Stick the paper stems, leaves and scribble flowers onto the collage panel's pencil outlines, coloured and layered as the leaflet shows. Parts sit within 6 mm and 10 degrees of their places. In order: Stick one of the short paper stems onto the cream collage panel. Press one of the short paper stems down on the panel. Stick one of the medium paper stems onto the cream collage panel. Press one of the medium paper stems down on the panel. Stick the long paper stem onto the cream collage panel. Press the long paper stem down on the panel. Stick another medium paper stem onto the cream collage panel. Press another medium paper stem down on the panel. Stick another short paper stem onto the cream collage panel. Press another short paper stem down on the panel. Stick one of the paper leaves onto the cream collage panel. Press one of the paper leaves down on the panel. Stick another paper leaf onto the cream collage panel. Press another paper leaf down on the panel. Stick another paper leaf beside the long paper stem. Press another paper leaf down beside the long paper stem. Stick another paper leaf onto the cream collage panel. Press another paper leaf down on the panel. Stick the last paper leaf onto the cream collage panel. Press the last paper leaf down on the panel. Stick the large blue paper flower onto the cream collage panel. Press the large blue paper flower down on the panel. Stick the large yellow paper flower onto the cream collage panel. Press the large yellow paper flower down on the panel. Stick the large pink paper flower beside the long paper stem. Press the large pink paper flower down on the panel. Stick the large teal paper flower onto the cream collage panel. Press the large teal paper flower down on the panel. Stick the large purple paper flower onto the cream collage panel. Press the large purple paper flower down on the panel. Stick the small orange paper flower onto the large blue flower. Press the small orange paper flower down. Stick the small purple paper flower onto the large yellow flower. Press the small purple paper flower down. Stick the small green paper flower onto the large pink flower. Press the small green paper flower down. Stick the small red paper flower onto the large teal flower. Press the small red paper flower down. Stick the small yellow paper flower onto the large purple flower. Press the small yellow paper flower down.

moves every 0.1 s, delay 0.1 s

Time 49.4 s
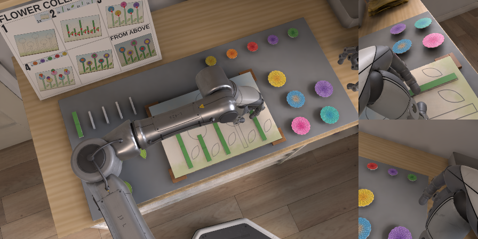C571 R617729359472596495485500599039t513512629i516589630m507547580r489544572e697683275 L548755334506596472409494459005t517465623i518433624m506453580r489456571e448706289

L442498498e468502475
L440499498e468500473
L440500497500501499500e470501472
L440499498
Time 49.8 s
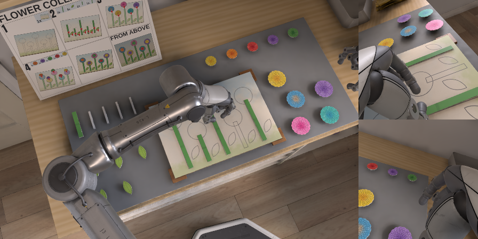C571 R617729359472596495485500599039t513512629i516589630m507547580r489544572e697683275 L525753334507596473409495459005t517465623i518433624m506453580r489456571e434705278

L440499498
L439500498499500500500
L440500498
L440500498500500499500e483499477
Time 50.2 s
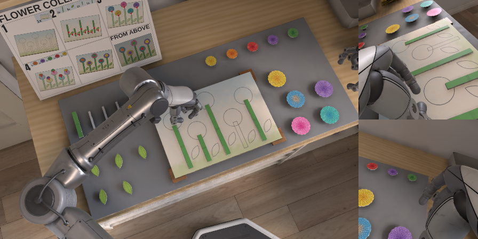C571 R617729359472596495485500599039t513512629i516589630m507547580r489544572e697683275 L501753333508596473409496459005t517465623i518433624m506453580r489456571e423706266

L440500498e485498479
L439499498e489498483
L440500498500500500500e491499486
L440500498
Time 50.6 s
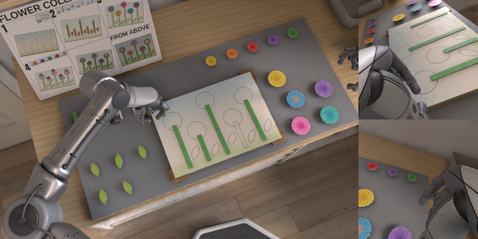C571 R617729359472596495485500599039t513512629i516589630m507547580r489544572e697683275 L476753333509596473409498459005t517465623i518433624m506453580r489456571e417705257

L440500498500500500500
L440500498
L440500498500500500500
L441500498e501498504
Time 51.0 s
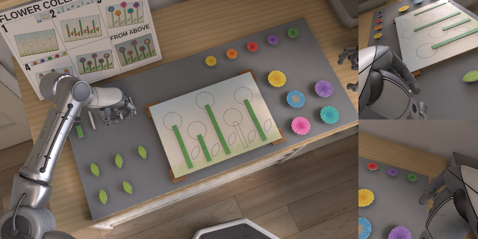C571 R617729359472596495485500599039t513512629i516589630m507547580r489544572e697683275 L452753333511596474409499459005t517465623i518433624m506453580r489456571e414706252

L442501498500500500500
L448501498
L457503498
L471506499
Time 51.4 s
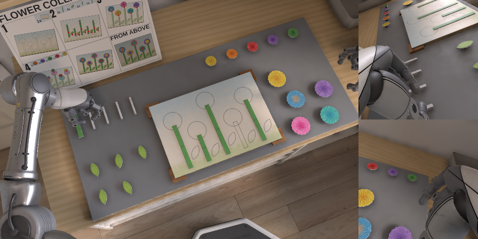C571 R617729359472596495485500599039t513512629i516589630m507547580r489544572e697683275 L428754332512596474409500458005t517465623i518433624m506453580r489456571e415706253

L484507500500500500500
L494505500
hold
hold
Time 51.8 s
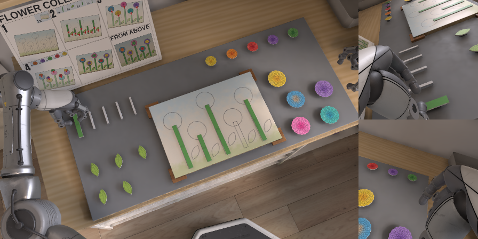C571 R617729359472596495485500599039t513512629i516589630m507547580r489544572e697683275 L420756332513596474409501458005t517465623i518433624m506453580r489456571e416707256

hold
hold
hold
L501499499
L502499499
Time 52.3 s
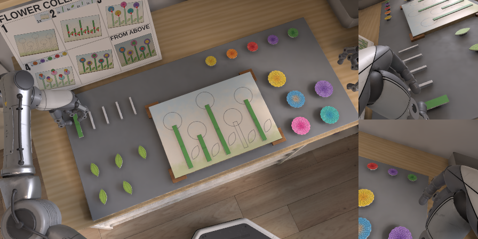C571 R617729359472596495485500599039t513512629i516589630m507547580r489544572e697683275 L420756333512596474409500458005t517465623i518433624m506453580r489456571e416707256

hold
hold
hold
L500504498
L500509498
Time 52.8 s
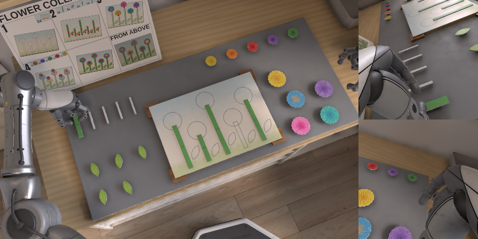C571 R617729359472596495485500599039t513512629i516589630m507547580r489544572e697683275 L420756333512596474409500458005t517465623i518433624m506453580r489456571e416707256

L501512498500501500500
L501512499
L501509499
L500506499
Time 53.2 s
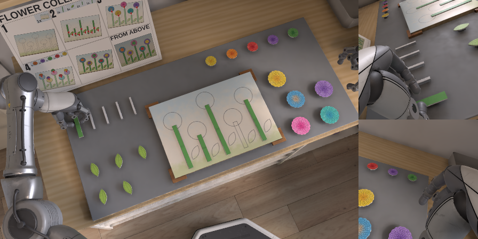C571 R617729359472596495485500599039t513512629i516589630m507547580r489544572e697683275 L420761332512596474409500459005t517465623i518433624m506453580r489456571e416709256

hold
hold
hold
Lt501496500i501504500
Lt501495500i501505500
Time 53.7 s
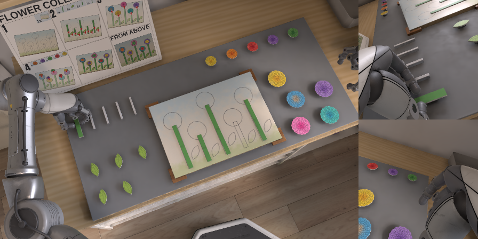C571 R617729359472596495485500599039t513512629i516589630m507547580r489544572e697683275 L420762332512596474409500459005t517465623i518433624m506453580r489456571e417710256

Lt501495500
Lt500499500i500505500
Li500505500
Li500505500
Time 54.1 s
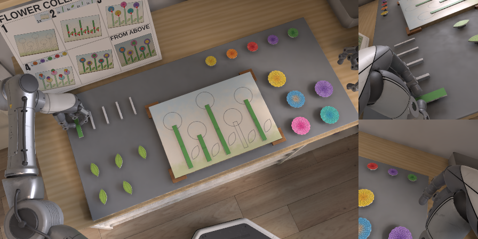C571 R617729359472596495485500599039t513512629i516589630m507547580r489544572e697683275 L420762332512596474409500459000t518461623i519438624m506453580r489456571e417710256

Lt500497499i500502499
Lt501494498i501503498m500500498r500500498
L500498499m500500497r500500497
L500495499m500500496r500500497
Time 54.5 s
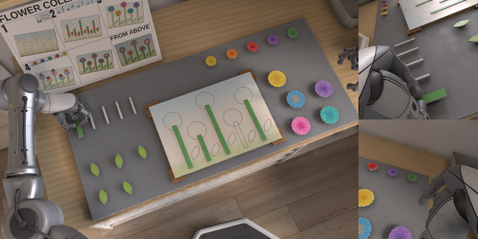C571 R617729359472596495485500599039t513512629i516589630m507547580r489544572e697683275 L420762332512596474409500459000t518462623i519439624m506453579r489456570e417710256

L501493499i500504498m500500497r500500497
Lm500500497r500499497
hold
hold
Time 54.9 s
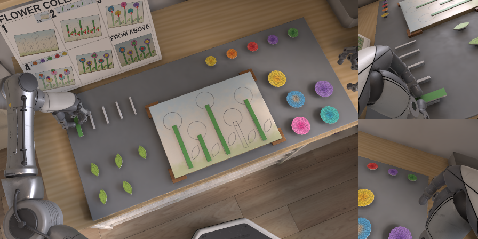C571 R617729359472596495485500599039t513512629i516589630m507547580r489544572e697683275 L420761332512596474409500459000t518461623i519439625m507453575r489456566e416709256

hold
hold
L502492498
L507485498
L520482497t501496499e496489494
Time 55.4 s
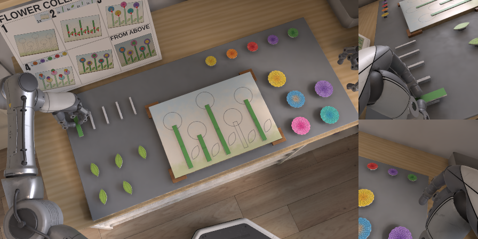C571 R617729359472596495485500599039t513512629i516589630m507547580r489544572e697683275 L421760332512596474409500459000t518461623i519439625m507453574r489455566e416709256

L534485497r500500501
L545489496500500500500i501504498
L552494496m500500501
L555498495
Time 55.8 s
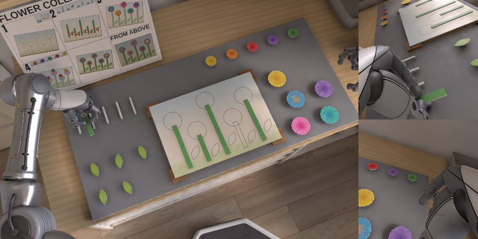C571 R617729359472596495485500599039t513512629i516589630m507547580r489544572e697683275 L432754332511596474409499459000t518461623i519439624m507453574r489455566e414706252

L556499495
L555499495e500499501
L555499496e502498505
L555499496
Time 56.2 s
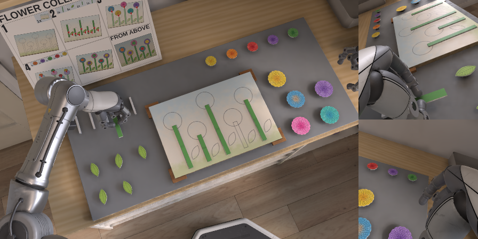C571 R617729359472596495485500599039t513512629i516589630m507547580r489544572e697683275 L455754330511596474409499459000t518461623i519439624m507453575r489455566e413706250

L555499496
L555499496
L556499496
L555499495e510500518
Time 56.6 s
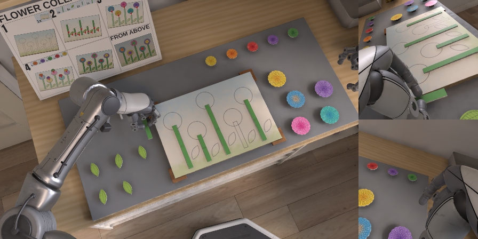C571 R617729359472596495485500599039t513512629i516589630m507547580r489544572e697683275 L477754328511596474409499459000t518461623i519439624m507453575r489455566e415706253

Re499500502 L555499495
L554499496
L555498496
L555500495
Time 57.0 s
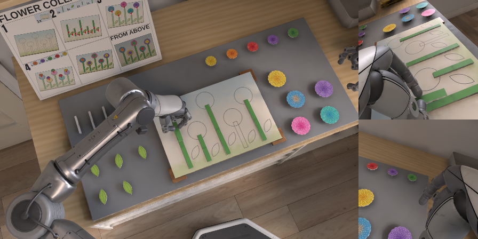C571 R617729359472596496485500599039t513512629i516589630m507547580r489544572e697683275 L500753327511596474409499459000t518461623i519439624m507453575r489455566e419705261

L554499495
L554499496
L554500496
L553502496
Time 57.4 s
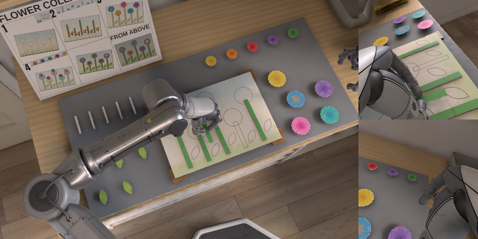C571 R617729359472596495485500599039t513512629i516589630m507547580r489544572e697683275 L522754325511596474409499459000t518461623i519439624m507453575r489455566e427706271

L550504496
L540509496
L528513497e517507514
L514514498
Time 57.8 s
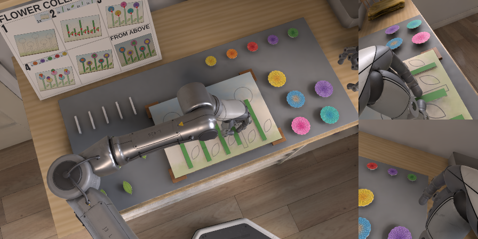C571 R617729359472596495485500599039t513512629i516589630m507547580r489544572e697683275 L542756324511596473409499459000t518461623i519439624m507453575r489455566e438708281

L505512499
L501508499
L500505499
hold
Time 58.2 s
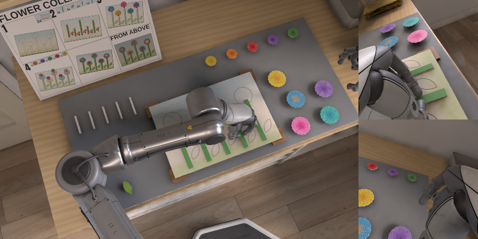C571 R617729359472596495485500599039t513512629i516589630m507547580r489544572e697683275 L546761323511596474409500459000t518461623i519439624m507453575r489455566e441711283

L499500499500501500500
hold
hold
Lt500497499i500503499
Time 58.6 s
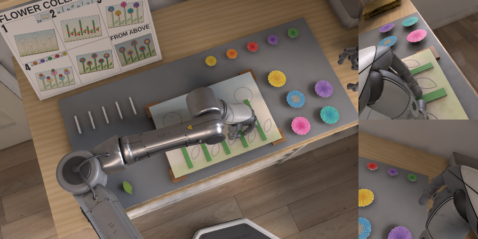C571 R617729359472596495485500599039t513512629i516589630m507547580r489544572e697683275 L546761323511596474408500460000t518461623i519439624m507453575r489455566e441711283

Lt500499500i500501500
Lt500501500i500499500
hold
Lt500502500i500498500
hold
Lt499504500i499496500
Lt499504500i499496500
hold
Lt500502500
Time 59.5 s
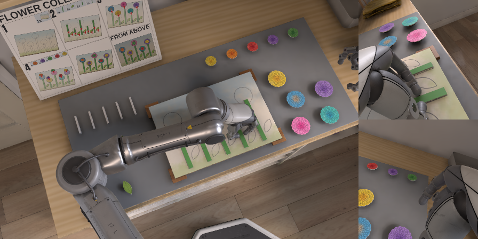C571 R617729359472596495485500599039t513512629i516589630m507547580r489544572e697683275 L546761323511596474408500460005t517465623i519435624m507453575r489455566e441711283

Li500499500
L500496499
L499493498
L495494496499500503500t500499500m500500502r500501502
L490498495497500506500r500501503
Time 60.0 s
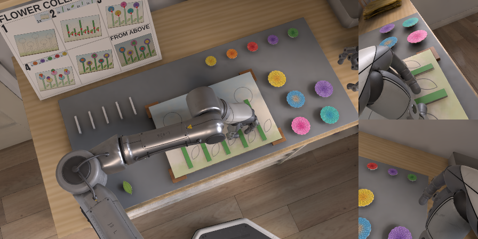C571 R617729359472596495485500599039t513512629i516589630m507547580r489544572e697683275 L546760323511596474408500460007t517467623i519433624m507453575r489455566e441711283

L492502496497500506500t500499499i500501499m500500502r500501504
L497504498t500499499m500500502
L500504499m500500502
L499504499m500500502
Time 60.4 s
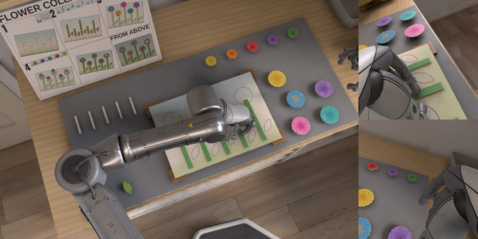C571 R617729359472596495485500599039t513512629i516589630m507547580r489544572e697683275 L543761322505595471409492460006t517466622i519433623m507453578r489457570e441708284

hold
L498503498i499499502m500499501
hold
L498503498500500500500
L498502498i499498502
L498498498
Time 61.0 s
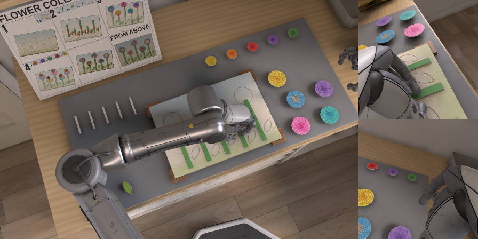C571 R617729359472596495485500599039t513512629i516589630m507547580r489544572e697683275 L544761322505596471409493460005t517465622i519435623m507453580r489457571e441709284

L497492498i499498503
L490484497
L480479496501499499500i500501500
L466482493
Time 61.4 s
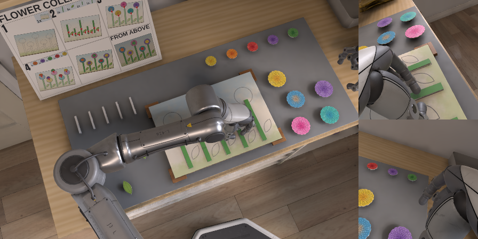C571 R617730359472596495485500599039t513512629i516589630m507547580r489544572e697683275 L542758322505596471409493460007t517465622i518432625m507453580r489457571e440707283

L455489490500499499500i500501498
L447494489500499499500i500501499e467495466
L443498489500498499500e467494462
L442500489500498499500
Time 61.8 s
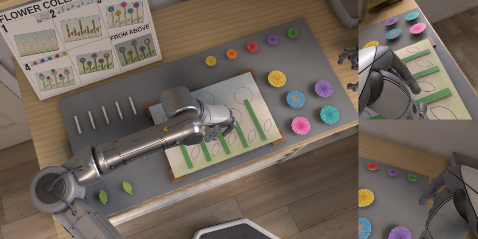C571 R617729359472596495485500599039t513512629i516589630m507547580r489544572e697683275 L526753319507596473409495458006t517465622i518433624m507453580r489457571e428704272

L442500489500499499500
L442499489500499499500
L442500489500499499500
L442501489500499499500e482496463
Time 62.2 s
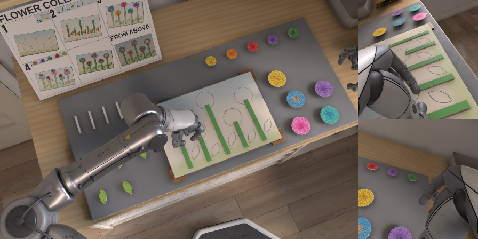C571 R617729359472596495485500599039t513512629i516589630m507547580r489544572e697683275 L502753315510596474410497456006t517465622i518433624m507453580r489457571e415703254

L443501489500499499500e485495465
L448502490500499499500e489495471
L456504491500499499500e492497476
L470506495
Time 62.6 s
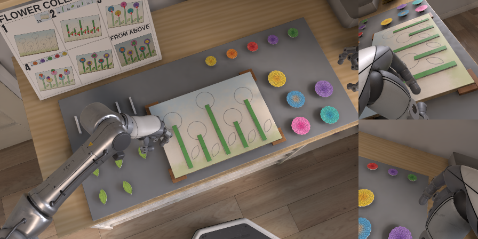C571 R617729359472596495485500599039t513512629i516589630m507547580r489544572e697683275 L480754312512596475411499454006t517465622i518433624m507453580r489457571e408701239

L483507497500499500500
L493505498
hold
hold
